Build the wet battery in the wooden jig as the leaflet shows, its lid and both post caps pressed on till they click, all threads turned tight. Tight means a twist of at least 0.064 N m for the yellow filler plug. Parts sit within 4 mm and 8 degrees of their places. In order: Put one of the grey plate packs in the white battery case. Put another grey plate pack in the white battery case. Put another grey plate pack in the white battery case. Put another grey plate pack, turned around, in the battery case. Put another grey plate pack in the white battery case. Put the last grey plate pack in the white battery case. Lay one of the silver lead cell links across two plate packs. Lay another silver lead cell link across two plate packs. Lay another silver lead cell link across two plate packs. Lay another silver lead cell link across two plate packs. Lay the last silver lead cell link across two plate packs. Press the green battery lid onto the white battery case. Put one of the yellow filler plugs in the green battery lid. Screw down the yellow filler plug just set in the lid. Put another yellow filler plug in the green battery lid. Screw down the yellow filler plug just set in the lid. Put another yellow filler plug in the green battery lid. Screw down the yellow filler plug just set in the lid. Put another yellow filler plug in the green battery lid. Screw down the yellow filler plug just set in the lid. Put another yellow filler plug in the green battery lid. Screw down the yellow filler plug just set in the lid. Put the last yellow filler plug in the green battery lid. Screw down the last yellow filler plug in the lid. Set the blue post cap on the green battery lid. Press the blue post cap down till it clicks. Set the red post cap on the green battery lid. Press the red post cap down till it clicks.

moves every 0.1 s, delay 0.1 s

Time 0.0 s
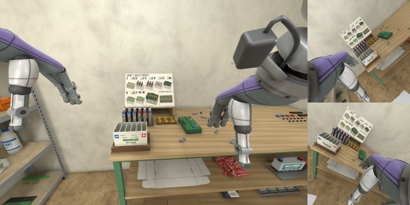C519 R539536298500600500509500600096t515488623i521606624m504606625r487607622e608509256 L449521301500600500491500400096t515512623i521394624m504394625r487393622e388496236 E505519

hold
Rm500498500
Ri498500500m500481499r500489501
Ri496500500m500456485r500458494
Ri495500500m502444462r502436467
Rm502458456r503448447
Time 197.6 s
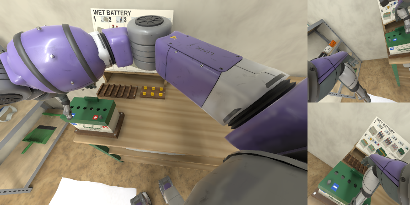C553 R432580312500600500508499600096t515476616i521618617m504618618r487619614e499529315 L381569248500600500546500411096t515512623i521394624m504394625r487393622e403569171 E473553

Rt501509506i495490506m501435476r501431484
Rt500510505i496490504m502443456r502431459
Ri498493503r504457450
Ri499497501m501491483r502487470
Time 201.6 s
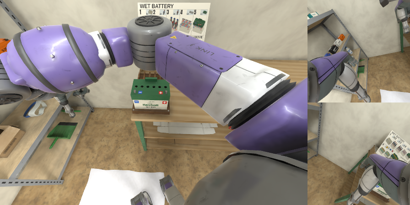C553 R432580312500600500508500600071t515488623i515603625m506544574r490540566e499529315 L381569248500600500546500411096t515512623i521394624m504394625r487393622e403569171 E473553

hold
hold
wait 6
R501496501t500509501i500496501
R502491502t500514501i500491501e503488502
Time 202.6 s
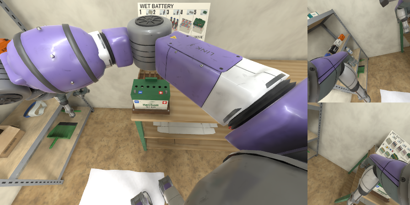C553 R432579312500600500508500600071t515488623i515603624m506544574r490540566e499529315 L381569248500600500546500411096t515512623i521394624m504394625r487393622e403569171 E473553

R509487506t500516501i500488500e509476505
R517485512t500513500e517469509
R528486521t500514500i500497498e529467514
R536491527500499500500t500514500i500495499e538477518
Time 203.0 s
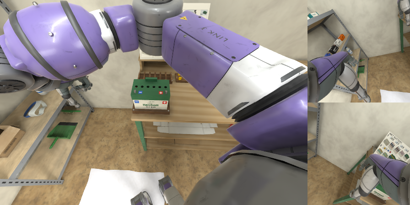C553 R437574316500600501508499600046t515506624i515589626m506544574r490540566e503521317 L381569248500600500546500411096t515512623i521394624m504394625r487393622e403569171 E473553

R541495530t500513500i500489500e544488519
R544499533t500510500i500487500
R544499533501500500500t500508500i500488500
R545500533501500499500t500508500i500488500
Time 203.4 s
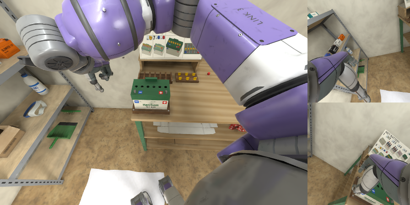C553 R455572329499600501507499600025t515521624i515578625m506544574r490540566e522514324 L381569248500600500546500411096t515512623i521394624m504394625r487393622e403569171 E473553

R545501533t500508500i500488500e551499508
R543502532500499500500t500504500e551500504
R543504532501499500500t500505499i500494499r500500499e550502501
R543507532t499500500i500498500r501500500e547507498
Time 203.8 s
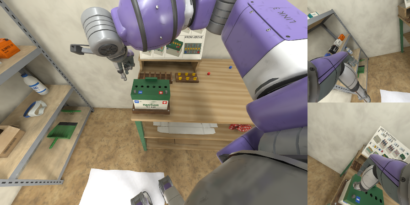C553 R474572343500600502506498600011t515528624i515566625m506543574r490540566e544514328 L381569248500600501546501411096t515512623i521394624m504394625r487393622e403569171 E473553

R543510532t500501499i500497499r500500501e546513496
R542513531t501509497i501490497m500500498r500500498e543514494
R543518531t500499500i499500500m500500501r499500500e540513492
R541519530501499500500t500506499i500495499m500500499r500500499e538511489
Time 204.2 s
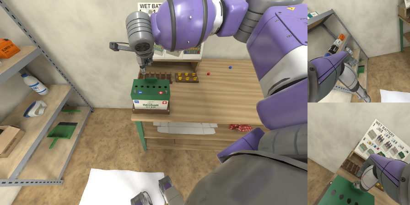C553 R493578356500600502506498600003t516534623i516559623m506543573r490540565e564519326 L381569248500600500546500411096t515512623i521394624m504394625r487393622e403569171 E473553

R539521529t501511497i502490497m500500497r500500497e534511488
R539524529t500497501i500502501m500500501r500500501e530512488
R539526528501500500500t500502500i500498500m500500501r500501500e525512489
R539525529t499492503i498508503m500500502r500500503
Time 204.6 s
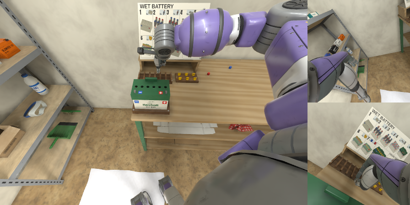C553 R510587369500600503505497600000t516537622i517557624m506543573r490540564e579524322 L381569248500600500546500411096t515512623i521394624m504394625r487393622e403569171 E473553

R539525529m500500501r500500501
R540525529501499500500i499505501
R540525529
R539526529t500499500e509506494
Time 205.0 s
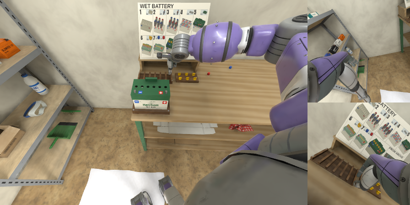C553 R527598381500600504504496600006t515532624i515562625m506543574r490540566e587529317 L381569248500600500546500411096t515512623i521394624m504394625r487393622e403569171 E473553

R539526528501500500500e504506497
R536526527e502507498
R529525521
R521524515501500500500
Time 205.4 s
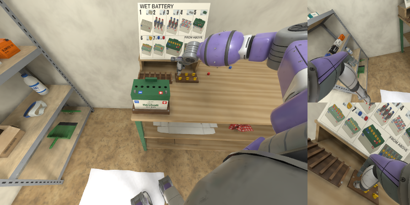C553 R543610393500600504504496600007t515531624i515562625m506543574r490540566e590532315 L381569248500600500546500411096t515512623i521394624m504394625r487393622e403569171 E473553

R512517509
R505512504
hold
R500502500
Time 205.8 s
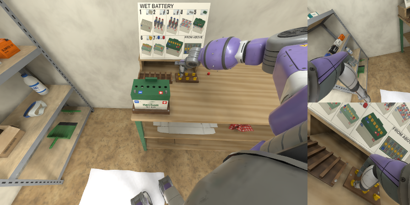C553 R548616396500600505504495600007t515531624i515562625m506543574r490540566e588535316 L381569248500600500546500411096t515512623i521394624m504394625r487393622e403569171 E473553

hold
hold
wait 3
R500503499500504500500
R501506498500507500500
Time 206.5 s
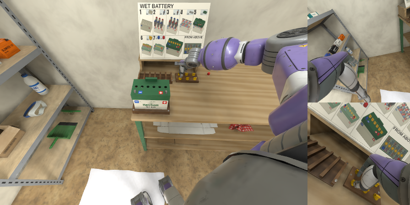C553 R548616396500600505504495600007t515531624i515562625m506543574r490540566e588535316 L381569248500600500546500411096t515512623i521394624m504394625r487393622e403569171 E473553

R501511498500506500500
R500514500500504500500
R500510500
hold
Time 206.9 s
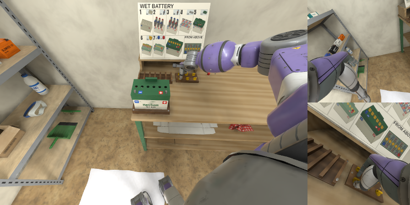C553 R548621396500600505512495599007t515531624i515562625m506543574r490540566e586537317 L381569248500600500546500411096t515512623i521394624m504394625r487393622e403569171 E473553

hold
Rt500503500i500498500
Rt500505500i500496500
Rt500505500
Rt500505500i501496500
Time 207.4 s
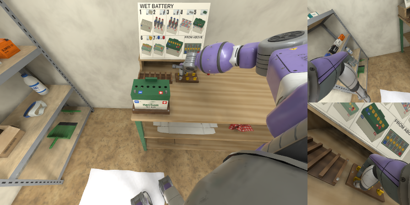C553 R548621396501600505512495599004t515533624i515561625m506543574r490540566e586538317 L381569248500600500546500411096t515512623i521394624m504394625r487393622e403569171 E473553

Rt500504500i501496500
Rt500504500i501496500
Rt500504500i500497500
Rt500503499i500497499
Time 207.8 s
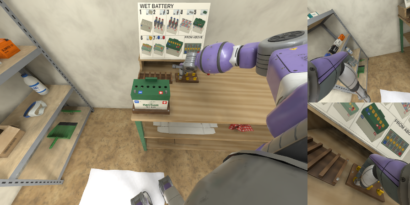C553 R548621396501600505512495599000t515538625i516557626m506543574r490540566e586538317 L381569248500600500546500411096t515512623i521394624m504394625r487393622e403569171 E473553

R500501500t501507497i501492497m500500498r500500498
Rt501512495i502488495m500500497r500500497
Ri502488495m500500497
Rt501512496m500500497r500500497
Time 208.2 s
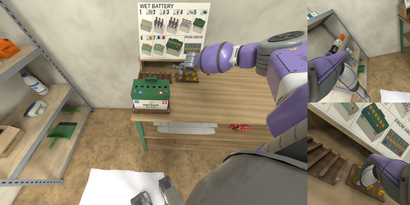C553 R548621396501600505512495599000t515539624i516555625m506543572r490540564e586538317 L381569248500600500546500411096t515512623i521394624m504394625r487393622e403569171 E473553

Rm500500497r500500497
Rm500500497
R500499500m500500497r500500497
R500496500
R499491499500498500500m500500497r500501497
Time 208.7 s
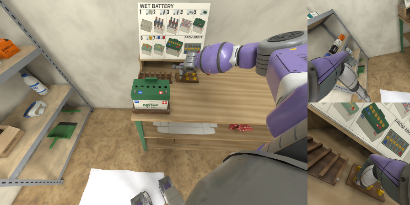C553 R548621396501600505512495599000t515539624i516555625m506544568r490540560e586538317 L381569248500600500546500411096t515512623i521394624m504394625r487393622e403569171 E473553

R495483496500493500500
R491475493500487500500m500500497r500501498
R484470488500478500500e515484491
R478470483499470500500m500501498r500501499
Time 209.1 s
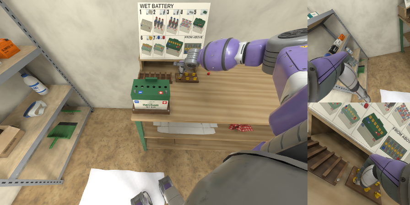C553 R546615394500600505502495600000t515539624i516555625m506544566r490541557e589535315 L381569248500600500546500411096t515512623i521394624m504394625r487393622e403569171 E473553

R474472479499465500500
R472475477499461500500
R471476478499460500500
R470475478499460500500
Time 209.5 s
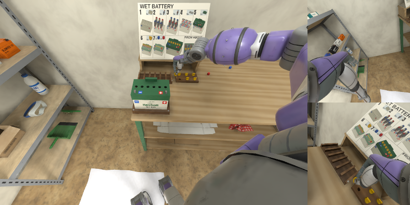C553 R535603386499600504455496589000t515539624i516555625m506545564r490542556e595530311 L381569248500600500546500411096t515512623i521394624m504394625r487393622e403569171 E473553

R469476477499460500500
R469476477499459500500
R470477477498460500500
R470476478499460500500e480495515
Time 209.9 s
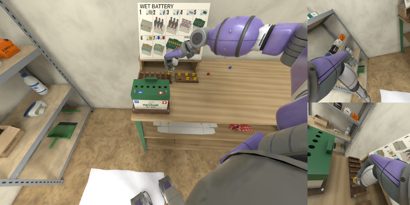C553 R522593377498600503413497549000t515539624i516555625m506545564r490542556e594528312 L381569248500600500546500411096t515512623i521394624m504394625r487393622e403569171 E473553

R470477478499460500500
R469476477499459499500
R470478477499461499500
R472480479499463499500
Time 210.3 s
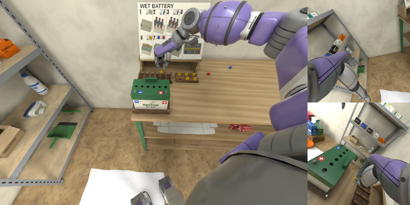C553 R510582367498600500400498492000t515539624i516555625m506545564r490542556e584526319 L381569248500600500546500411096t515512623i521394624m504394625r487393622e403569171 E473553

R476484482500468500500e467494514
R479489484500472500500e470494511
R483495486500477499500e472497510
R484500487500478499500e473500508
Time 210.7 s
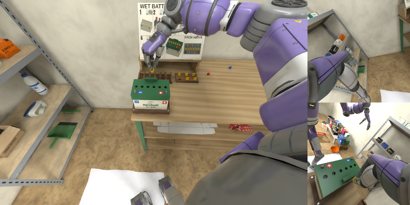C553 R499575359498600500416498446000t515539624i516555625m506545564r490542556e571524325 L381569248500600500546500411096t515512623i521394624m504394625r487393622e403569171 E473553

R480502485500474500500e468501508
R476506482500469500500e460503508
R474509481500466499500e455504506
R474508481501465499500e454503503
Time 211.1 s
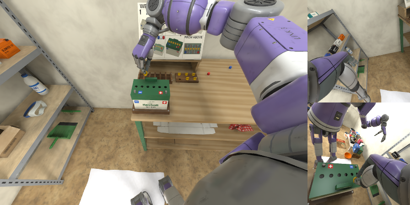C553 R491576352499600499444499417000t515539624i516555625m506545564r490542556e557525328 L381569248500600500546500411096t515512623i521394624m504394625r487393622e403569171 E473553

R477513482500470499500e459506501
R482512486500477500500e469505499
R490512492500486500500
R496508496501493500500
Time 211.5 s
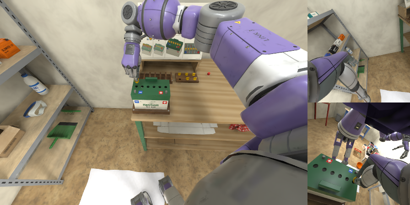C553 R481581345500600499484499401000t515539624i516555625m506545564r490542556e540527329 L381569248500600500546500411096t515512623i521394624m504394625r487393622e403569171 E473553

R499505499
hold
hold
hold
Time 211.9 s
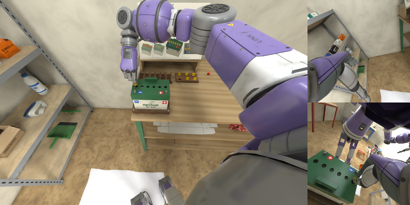C553 R480583344500600500490500400000t515539624i516555625m506545564r490542556e538528329 L381569248500600500546500411096t515512623i521394624m504394625r487393622e403569171 E473553

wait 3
R500502500
R501504500500499500500
R502505500
R501505500
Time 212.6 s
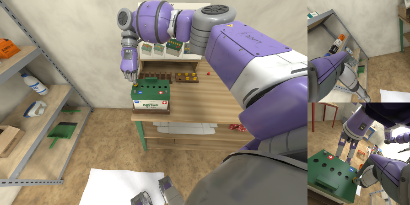C553 R480584344500600500491500400000t515539624i516555625m506545564r490542556e538528329 L381569248500600500546500411096t515512623i521394624m504394625r487393622e403569171 E473553

R501506500
R501506500
R501504500
hold
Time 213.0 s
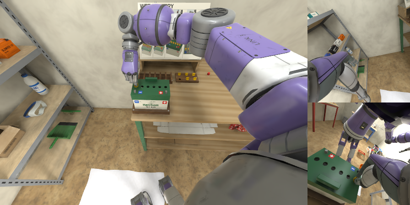C553 R480586344500600500491500400000t515539624i516555625m506545564r490542556e538529329 L381569248500600500546500411096t515512623i521394624m504394625r487393622e403569171 E473553

R500501500
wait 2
R500500500500509500500
R500500500500523500500t502513495i502489496m500500499r500501499
R500500500500539500500e540498500
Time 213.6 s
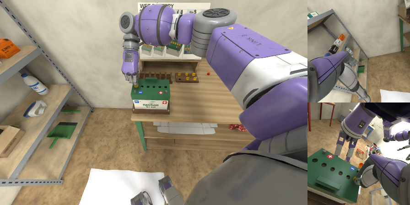C553 R480586344500600500482500402000t515539624i516555625m506545564r490542556e539530329 L381569248500600500546500411096t515512623i521394624m504394625r487393622e403569171 E473553

R500500500500551500500
R500500499500558500500e557493494
R500500499500560501500
R500500500500555501500e544485489
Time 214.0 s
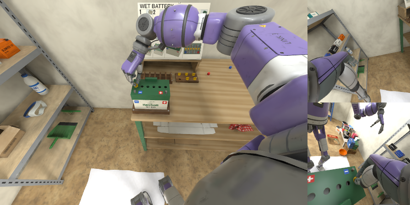C553 R480586344502600500419501441000t515540624i517555625m506545563r490543555e558528328 L381569248500600500546500411096t515512623i521394624m504394625r487393622e403569171 E473553

R499500500500547501500e529479490
R499500500501542501500
R499500500501539501500e509476494
R500501500500535500500
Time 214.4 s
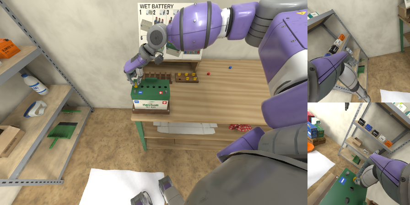C553 R480587344501600500400500505000t515540624i517555625m506545563r490543555e572520324 L381569248500600500546500411096t515512623i521394624m504394625r487393622e403569172 E473553

R500501500499533500500e501497499
R499501500500534500500t504512496e503512501
R500500501500539500500
R499500501500543500500
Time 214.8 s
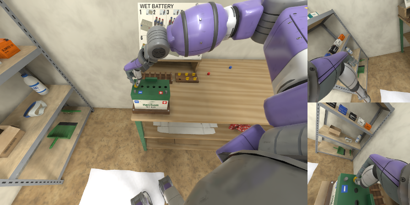C553 R480587343500600500415501553000t514540624i517556625m506545563r490543555e573518323 L381569248500600500546500411096t515512623i521394624m504394625r487393622e403569171 E473553

R499501501500548500500
R499500501501554500500e460501511
R499500502501559500500
R499500502500559499500e445501508
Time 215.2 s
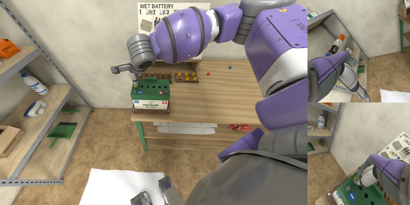C553 R479586343500600500473500596000t515539624i517555625m506545563r490543555e563520327 L381569248500600500546500411096t515512623i521394624m504394625r487393622e403569171 E473553

R500500501500547499500
R500500500501523499500
hold
hold
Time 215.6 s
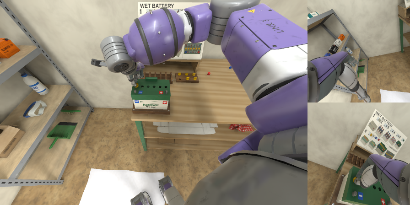C553 R480586344500600501526499597000t515539624i517555625m506545563r490543555e546521329 L381568248500600500546500411096t515512623i521394624m504394625r487393622e403569171 E473553

hold
R500498501499488499500t502507498i501495498
R500496501499474500500t499500500i500499500
R501493501499458501500t500499500i500501500e540492495
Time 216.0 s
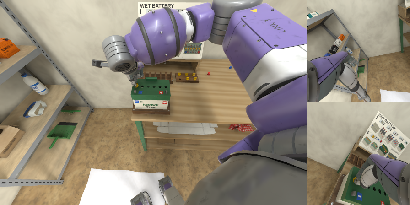C553 R480586344501600500514500599000t515538624i517555625m506545563r490543555e548520329 L381568248500600500546500411096t515512623i521394624m504394625r487393622e403569171 E473553

R501492500500447500500t500499500i500502500e550491491
R501493500500442500500t500499500i500502500e551498489
R501497500499443501500t500495500i499504500m500500502r500499503e543498488
R501499500499450501500i499504500m500500504r500499505
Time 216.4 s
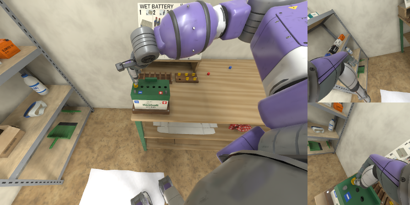C553 R480584344501600500441501581000t515537624i517557625m506545563r490543555e566518326 L381569248500600500546500411096t515512623i521394624m504394625r487393622e403569171 E473553

R500497500500457501500m500497506r500499505
R501501500499463500500m500499507r500499505e508498497
R500500501499463501500m500501504r500499505
R499499501500463501500m500501504r500499505e497515503
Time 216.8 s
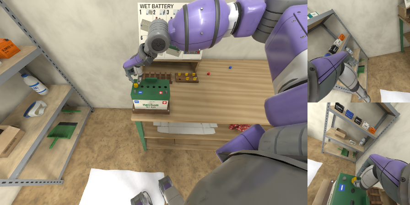C553 R480583344501600500405501531004t515533624i516561625m506543570r490542562e574517323 L381569248500600500546500411096t515512623i521394624m504394625r487393622e403569171 E473553

R500500500500463501500r500499503
R500500500500461500500m500500502
R500500500500454500500m500500502
R499501499500448500500
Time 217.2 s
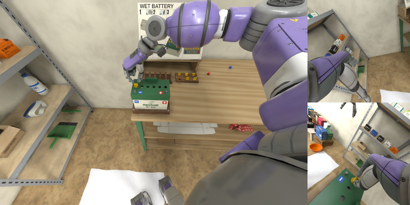C553 R480583344501600500403501475005t515533624i516561625m507544573r490540566e571524325 L381569248500600500546500411096t515512623i521394624m504394625r487393622e403569171 E473553

R499502500500443501500
R499503500500440500500e443507508
R500505499500440500500
R500505499500444499500
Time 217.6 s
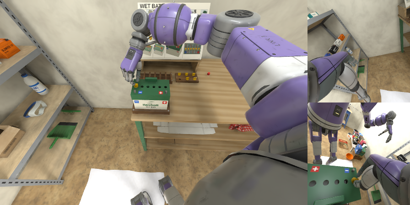C553 R480584344499600500453500412005t515533624i516561625m507544574r490540566e552530329 L381569248500600500546500411096t515512623i521394624m504394625r487393622e403569171 E473553

R500504499500463499500e461499498
R500501501501487499500
hold
hold
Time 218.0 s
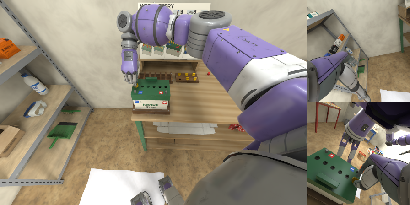C553 R480585344499600499495499400005t515533624i516561625m507544574r490540566e537530329 L381569248500600500546500411096t515512623i521394624m504394625r487393622e403569171 E473553

hold
hold
R500502500500501500500t500505500i500497500
R500504500500504500500
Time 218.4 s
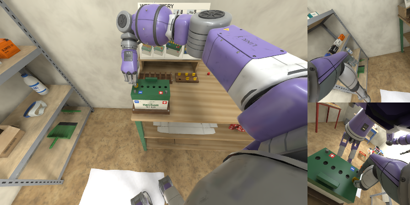C553 R480586344500600500495500400005t515533624i516561625m507544574r490540566e536530329 L381569248500600500546500411096t515512623i521394624m504394625r487393622e403569171 E473553

R500504500500512500500t500505500i500496500
R500502500500522500500t500505500i501496500
R500500500500536500500t500504500
R501500500500547500500t500501500i500499500e549497499
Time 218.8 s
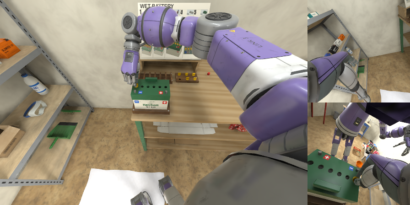C553 R480587344500600500471500404000t515538625i516557625m507544574r490540566e541531329 L381569248500600500546500411096t515512623i521394624m504394625r487393622e403569171 E473553

R501501500500553500500t500506498i500495498m500500499
R500501500500553500500t502510496i501490496m500500497r500500497
R500500500500553500500t503513495i502488495e546489490
R500500500500550501500i502489496m500500497r500500497
